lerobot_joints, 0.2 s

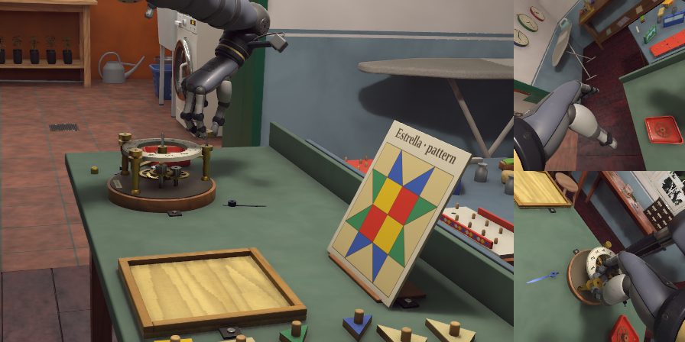R joints 94 32 -116 55 115 -109 -168, 543 -331 922, 0 1 -100, -99 -13 0, 15, tips 15 32 124, 24 62 125, 5 62 125, -10 43 56, -22 42 51. L joints 84 6 -60 77 43 -99 56, 631 -25 1109, 0 0 -100, -100 0 0, 96, tips 15 12 123, 21 -106 124, 4 -106 125, -13 -107 122, -28 -104 102. Torso joints 692. Base. Camera -137 -1465 1230, 55 79 -28, 83 -56 5
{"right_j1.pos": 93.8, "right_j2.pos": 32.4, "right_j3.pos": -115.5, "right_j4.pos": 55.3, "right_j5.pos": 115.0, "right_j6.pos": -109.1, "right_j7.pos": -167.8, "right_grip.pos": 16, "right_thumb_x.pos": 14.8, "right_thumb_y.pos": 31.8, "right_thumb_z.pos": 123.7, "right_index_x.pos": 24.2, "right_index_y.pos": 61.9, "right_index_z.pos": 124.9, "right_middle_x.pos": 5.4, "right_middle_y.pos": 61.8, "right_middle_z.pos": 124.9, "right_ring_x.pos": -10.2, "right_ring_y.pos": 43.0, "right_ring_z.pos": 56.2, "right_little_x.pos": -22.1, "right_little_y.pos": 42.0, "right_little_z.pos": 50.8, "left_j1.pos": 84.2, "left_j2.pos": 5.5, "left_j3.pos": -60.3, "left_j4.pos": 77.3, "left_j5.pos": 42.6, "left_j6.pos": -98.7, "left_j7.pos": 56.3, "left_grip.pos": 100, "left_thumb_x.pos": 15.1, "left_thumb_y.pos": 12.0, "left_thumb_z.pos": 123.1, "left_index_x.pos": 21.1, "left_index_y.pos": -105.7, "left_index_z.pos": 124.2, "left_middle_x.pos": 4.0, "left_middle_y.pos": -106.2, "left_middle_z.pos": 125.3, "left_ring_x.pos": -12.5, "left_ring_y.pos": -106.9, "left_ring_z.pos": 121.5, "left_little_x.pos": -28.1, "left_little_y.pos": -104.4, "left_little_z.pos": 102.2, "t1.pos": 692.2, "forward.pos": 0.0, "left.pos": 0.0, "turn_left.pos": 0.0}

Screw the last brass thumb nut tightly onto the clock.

{"right_j1.pos": 93.3, "right_j2.pos": 32.0, "right_j3.pos": -115.6, "right_j4.pos": 54.6, "right_j5.pos": 114.7, "right_j6.pos": -109.0, "right_j7.pos": -168.0, "right_grip.pos": 0, "right_thumb_x.pos": 15.5, "right_thumb_y.pos": 43.5, "right_thumb_z.pos": 120.0, "right_index_x.pos": 23.1, "right_index_y.pos": 56.4, "right_index_z.pos": 123.1, "right_middle_x.pos": 5.4, "right_middle_y.pos": 55.1, "right_middle_z.pos": 122.2, "right_ring_x.pos": -10.5, "right_ring_y.pos": 42.5, "right_ring_z.pos": 56.0, "right_little_x.pos": -21.7, "right_little_y.pos": 42.1, "right_little_z.pos": 50.8, "left_j1.pos": 84.2, "left_j2.pos": 5.5, "left_j3.pos": -60.3, "left_j4.pos": 77.3, "left_j5.pos": 42.6, "left_j6.pos": -98.7, "left_j7.pos": 56.3, "left_grip.pos": 100, "left_thumb_x.pos": 15.1, "left_thumb_y.pos": 12.0, "left_thumb_z.pos": 123.1, "left_index_x.pos": 21.1, "left_index_y.pos": -105.7, "left_index_z.pos": 124.2, "left_middle_x.pos": 4.0, "left_middle_y.pos": -106.2, "left_middle_z.pos": 125.3, "left_ring_x.pos": -12.5, "left_ring_y.pos": -106.9, "left_ring_z.pos": 121.5, "left_little_x.pos": -28.1, "left_little_y.pos": -104.4, "left_little_z.pos": 102.2, "t1.pos": 692.2, "forward.pos": 0.1, "left.pos": 0.0, "turn_left.pos": 0.0}
